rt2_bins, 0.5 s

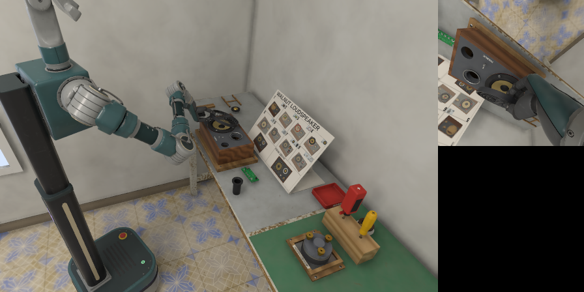R 621 -110 166, 89 -40 -21, -19 9 -98, 0, tips 16 39 123, 24 52 124, 7 52 124, -10 43 56, -22 42 51. Base. Camera -180 -970 898, 55 56 -62, 73 -68 3

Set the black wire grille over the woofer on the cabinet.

0 123 121 122 148 169 154 246 126 112 133 130 137 131 128 135 130 128 128 128 128 128 128 128 128 128
